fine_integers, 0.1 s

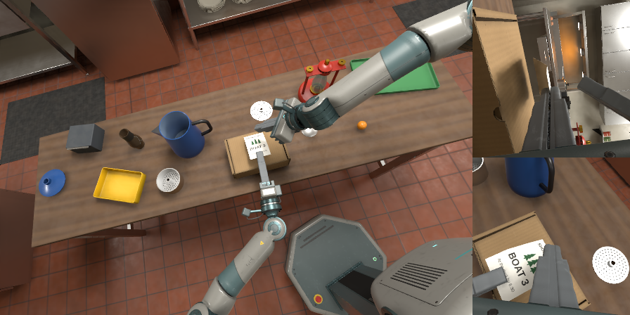R 669 90 195, 51 37 -78, 59 -81 0, 0. L 601 133 138, 92 -38 -7, 6 -2 100, 0. Base. Camera 374 276 911, 33 -8 -94, -52 -85 -11
66900,8980,19456,-26427,-8550,-9391,0,60110,13348,13817,14237,9530,8862,22,0,0,0

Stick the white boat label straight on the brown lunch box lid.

68941,10454,17753,-25569,-10686,-8438,0,60114,13348,13771,14252,9534,8840,0,0,-4,0
